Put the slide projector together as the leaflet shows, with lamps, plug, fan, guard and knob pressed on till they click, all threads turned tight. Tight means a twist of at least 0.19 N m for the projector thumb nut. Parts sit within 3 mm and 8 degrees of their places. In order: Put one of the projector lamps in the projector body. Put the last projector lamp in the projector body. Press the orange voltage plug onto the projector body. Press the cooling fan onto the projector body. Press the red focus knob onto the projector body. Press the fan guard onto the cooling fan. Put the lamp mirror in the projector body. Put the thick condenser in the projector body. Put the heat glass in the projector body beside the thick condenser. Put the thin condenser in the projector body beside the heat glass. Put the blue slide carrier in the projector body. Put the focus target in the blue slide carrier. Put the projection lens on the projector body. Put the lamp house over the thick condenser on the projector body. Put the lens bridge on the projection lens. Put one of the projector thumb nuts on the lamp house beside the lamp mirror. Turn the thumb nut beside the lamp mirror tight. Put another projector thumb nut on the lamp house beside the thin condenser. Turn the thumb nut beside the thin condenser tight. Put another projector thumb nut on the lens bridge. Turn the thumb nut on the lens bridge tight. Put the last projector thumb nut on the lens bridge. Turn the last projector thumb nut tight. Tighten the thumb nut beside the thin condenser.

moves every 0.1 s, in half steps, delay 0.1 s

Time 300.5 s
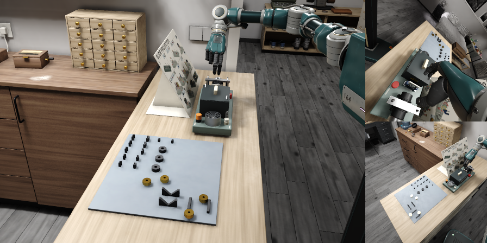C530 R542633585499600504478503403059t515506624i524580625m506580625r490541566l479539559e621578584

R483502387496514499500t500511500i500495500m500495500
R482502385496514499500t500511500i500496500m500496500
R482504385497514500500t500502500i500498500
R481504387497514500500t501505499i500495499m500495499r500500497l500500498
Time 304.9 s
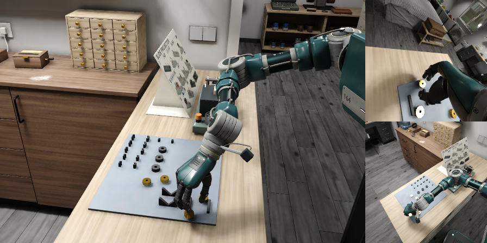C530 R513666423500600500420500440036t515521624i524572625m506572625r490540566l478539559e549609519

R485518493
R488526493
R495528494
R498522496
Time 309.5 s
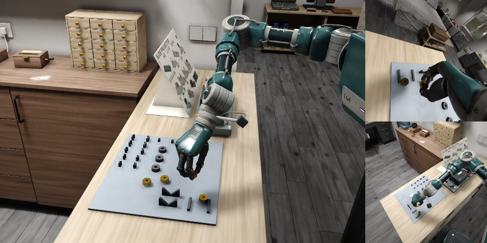C530 R514655454499600500432499426018t515530624i524562626m506564625r490542556l478542551e555577546

R520468606501482498500e568464585
R523468605500482500500e575474580
R525470605500482500500
R528470605501482498500
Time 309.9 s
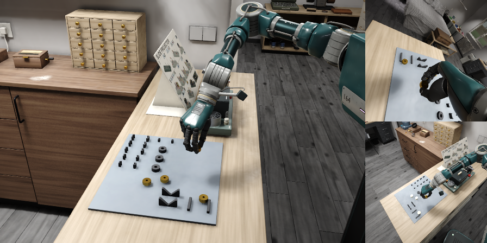C530 R518649474499600499441499419018t515530624i524562626m506564625r490542556l478542551e571572564

R531472604501482498500
R532470603501482498500
R537472604503482500500
R539472603502480501500
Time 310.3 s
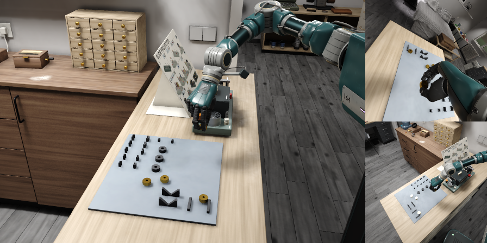C530 R525642500499600500454499411018t515530624i524562626m506564625r490542556l478542551e592575577

R543474601501480498500
R546476601501482498500
R549476600501482498500
R552476600501482498500
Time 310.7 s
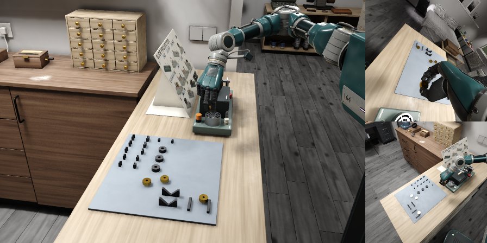C530 R533637519499600499465499406018t515530624i524562626m506564625r490542556l478542551e612580583

R553476599501482498500
R553476596501480498500e566528503
R550478593504482498500
R546486585504484498500
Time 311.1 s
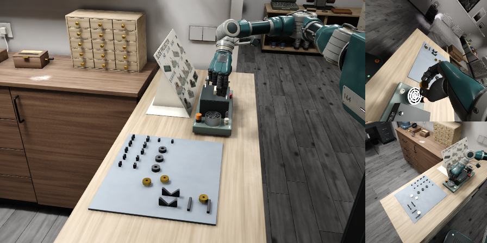C530 R546632542499600499480499402018t515530624i524562626m506564625r490542556l478542551e626586584

R536506565501488498500
R524522541501492498500
R511526521
R505522506t500513496i498492497m501494498r500501499
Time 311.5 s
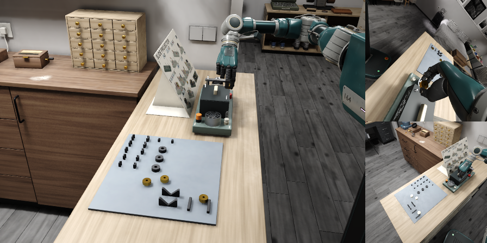C530 R551635552499600499486499401018t515530624i524562626m506564625r490542556l478542551e631588584

R503512500501500498500
R501504498
hold
hold
